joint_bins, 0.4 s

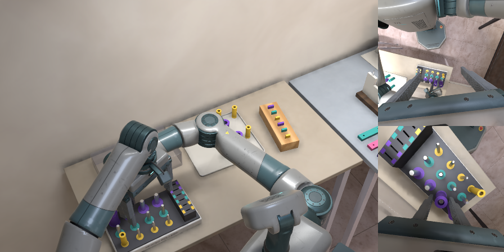R joints 93 9 -89 82 -87 92 -123, 632 37 88, 0 0 -100, -28 96 0, 51. L joints 145 32 -88 102 144 -108 80, 369 134 488, 0 0 -100, 0 100 0, 128. Torso joints 613. Base. Camera -198 573 1550, 46 -49 -74, -76 -65 -4

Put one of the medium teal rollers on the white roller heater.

136 128 133 126 135 135 128 102 128 128 128 128 128 128 128 255 128 128 128 128
